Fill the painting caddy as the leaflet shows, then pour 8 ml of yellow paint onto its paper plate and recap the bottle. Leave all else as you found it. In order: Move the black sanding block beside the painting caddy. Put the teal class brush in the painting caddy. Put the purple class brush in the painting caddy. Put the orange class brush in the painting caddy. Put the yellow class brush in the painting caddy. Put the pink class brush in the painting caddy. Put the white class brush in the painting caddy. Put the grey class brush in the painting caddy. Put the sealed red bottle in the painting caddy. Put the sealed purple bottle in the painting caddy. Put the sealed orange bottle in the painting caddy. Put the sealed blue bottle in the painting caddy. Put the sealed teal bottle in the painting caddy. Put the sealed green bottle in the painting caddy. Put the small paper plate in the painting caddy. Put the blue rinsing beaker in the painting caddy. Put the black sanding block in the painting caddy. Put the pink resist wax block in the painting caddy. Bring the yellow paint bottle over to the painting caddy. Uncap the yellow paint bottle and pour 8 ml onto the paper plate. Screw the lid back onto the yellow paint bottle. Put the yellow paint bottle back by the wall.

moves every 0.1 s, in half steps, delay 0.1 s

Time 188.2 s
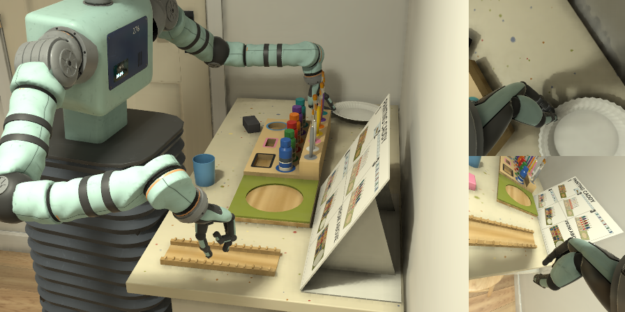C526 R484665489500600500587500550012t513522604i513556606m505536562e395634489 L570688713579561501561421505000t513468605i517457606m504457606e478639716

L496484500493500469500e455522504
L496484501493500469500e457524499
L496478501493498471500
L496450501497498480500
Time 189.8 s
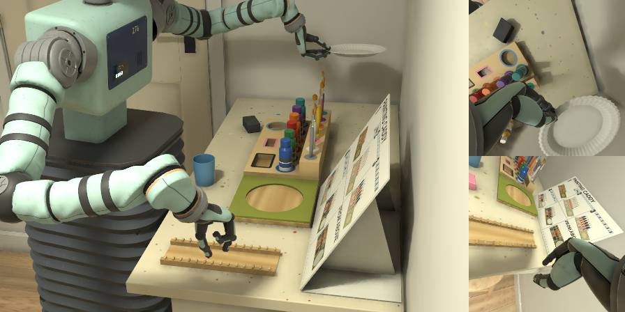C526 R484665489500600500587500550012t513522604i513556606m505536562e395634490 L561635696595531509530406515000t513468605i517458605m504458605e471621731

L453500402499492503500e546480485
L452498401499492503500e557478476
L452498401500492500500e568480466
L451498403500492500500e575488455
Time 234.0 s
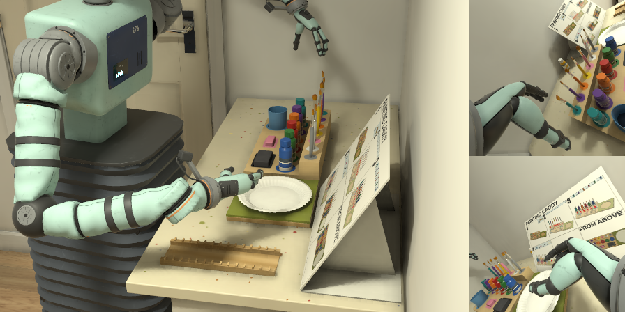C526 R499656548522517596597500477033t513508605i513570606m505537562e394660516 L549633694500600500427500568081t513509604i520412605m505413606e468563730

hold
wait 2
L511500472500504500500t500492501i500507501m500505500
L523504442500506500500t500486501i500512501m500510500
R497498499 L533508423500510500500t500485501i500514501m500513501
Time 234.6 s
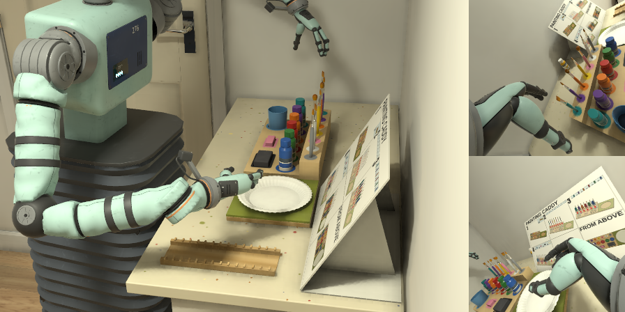C526 R499656548522517596597500477033t513508605i513570606m505537562e394660516 L550633691500600500428500569081t513509604i520413605m505411605e470564730

L539510411499514498500t500488500i500512500m500513500
L541510405499514498500t500488500i500511500m500512500
L541508405499516498500t500494500i500509500m500512500
L540508406499516498500t500494500i500505500m500505500e574546459
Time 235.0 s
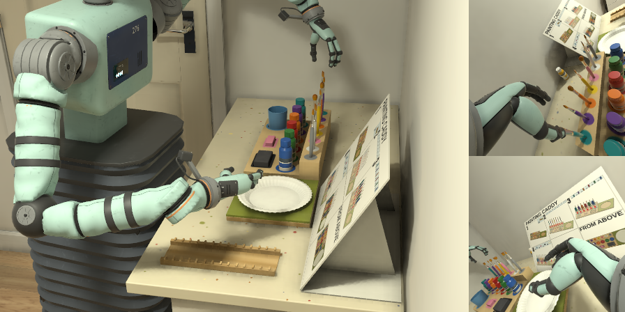C526 R499656548522517596597500477033t513508605i513570606m505537562e394660516 L559636673499600500434500575051t513492604i520429605m505427605e484576727

L540510406499516498500i500503500m500505500
L540510406499516498500t500494499i500503499m500502499
L540510406499514498500t500499500i500501500m500502500
L540510408501514497500t500494500i500503500m500503500
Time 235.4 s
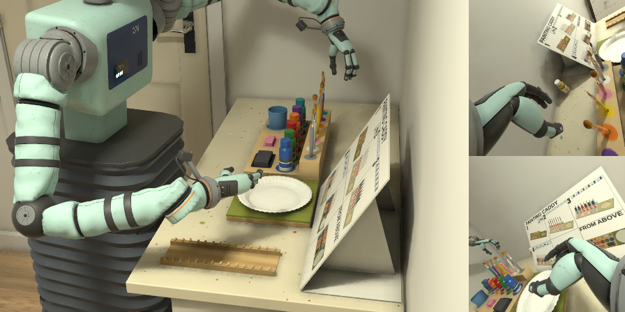C526 R499656548522517596597500477033t513508605i513570606m505537562e393660516 L568639652499600499444500583038t513486604i520435605m505435605e500586716

L540510408501516497500t500501500i500499500m500500501
L540510408499516498500
L540512408499516498500t500503500m500499500
L538522409499516498500
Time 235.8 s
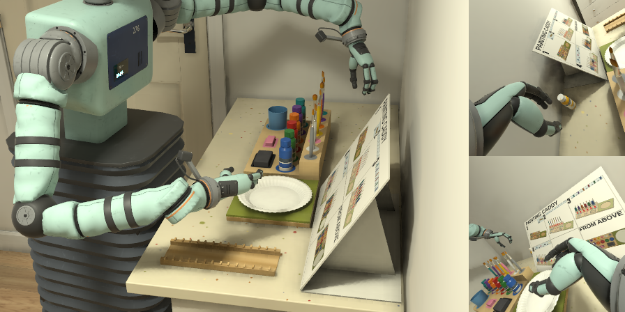C526 R499656548522517596597500477033t513508605i513570606m505537562e393660516 L578642631499600500454500589036t513484604i520436605m505436606e513594699

L537536416499514498500
L530558433500514496500
L521574454500514496500
L509572478499512498500
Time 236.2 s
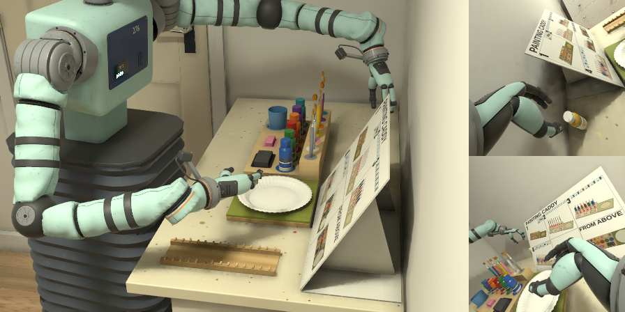C526 R499656548522517596597500477033t513508605i513570606m505537562e393660516 L586651613499600500465500594038t513486604i520435605m505435605e520602677

R498496501 L502558493499508498500
L498532501
hold
L497498503
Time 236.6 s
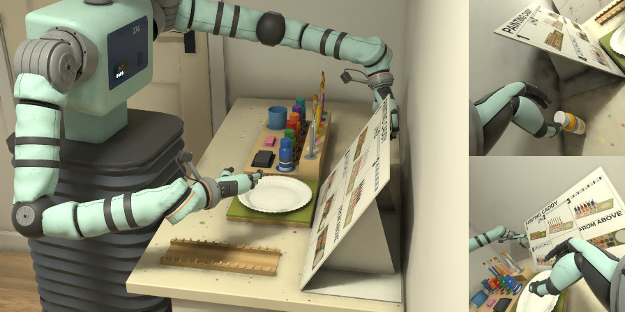C526 R499656548522517596597500477033t513508605i513570606m505537562e393660516 L587664610499600500471500596038t513486604i520435605m505435605e520609667

hold
hold
hold
L498508501
L498522501
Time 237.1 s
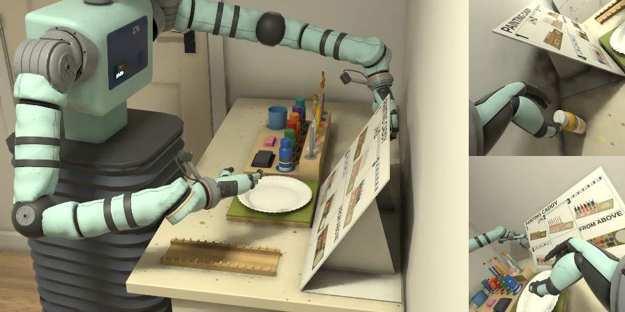C526 R499656548522517596597500477033t513508605i513570606m505537562e393660516 L587664610500600500471500596038t513486604i520435605m505435605e520609667

L496526501
L496524501t500497500i500502500m500503500
L496514501t500495500i500504500m500505500
L498502501t500495500i500504500m500505500
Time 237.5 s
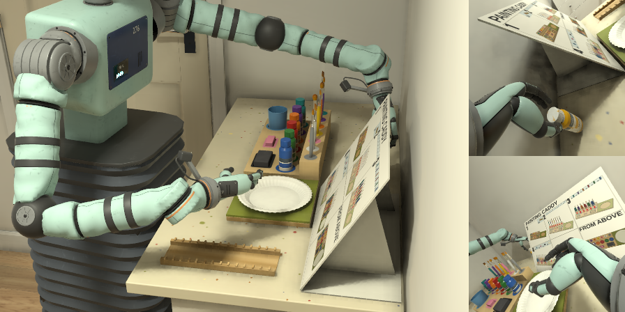C526 R499656548522517596597500477033t513508605i513570606m505537562e393660516 L587670610500600500471500596037t513485604i520435605m505436605e519612664

L497498499t500496500i500504500m500505500
L496498500t500496500i500504500m500505500
L496500501i500504500m500505500
Lt500496500i500504500m500505500
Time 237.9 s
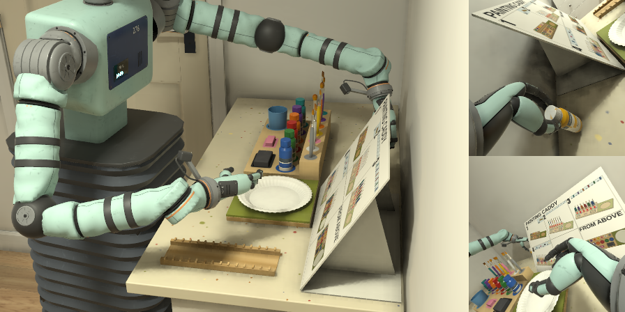C526 R499656548522517596597500477033t513508605i513570606m505537562e393660516 L587671610500600500471500596026t513480604i520441605m505442605e519613664

L496498501502500499500t500501500i500504500m500501500
Li500504500
Lt500498499i500499500m500501499
Lt501491498i500501499m500504498
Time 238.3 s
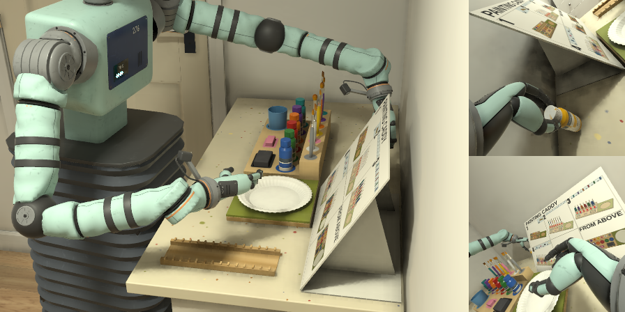C526 R499656548522517596597500477033t513508605i513570606m505537562e393660516 L587672610500600501471500596023t513481605i520445605m505445605e519613664

Lt501486497i499503499m500506498
Li499505499
Lm500506498
L494496502i499506499m500507498
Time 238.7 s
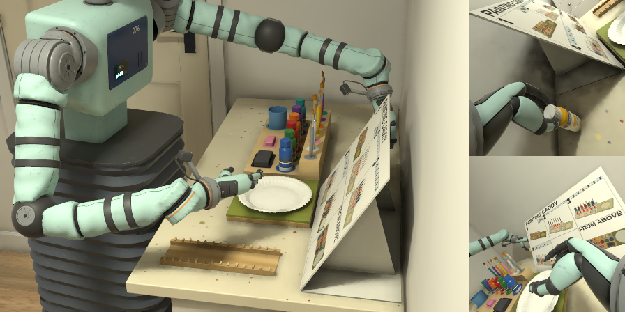C526 R499656548522517596597500477033t513508605i513570606m505537562e393660516 L587672610500600501471499596020t513477604i520444605m506445605e519613664

hold
L496496501
Lt501488497
Lt501487497m499507497
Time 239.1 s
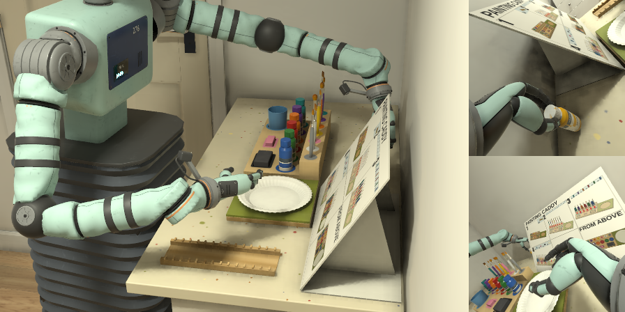C526 R499656548522517596597500477033t513508605i513570606m505537562e393660516 L587672610500600501471499596020t513478604i520445605m506446605e519613664

L496478501i499506498
L496448501e507470519
L496418501499502498500t500486496
L496398501498504501500t501485495i499507498m500508497
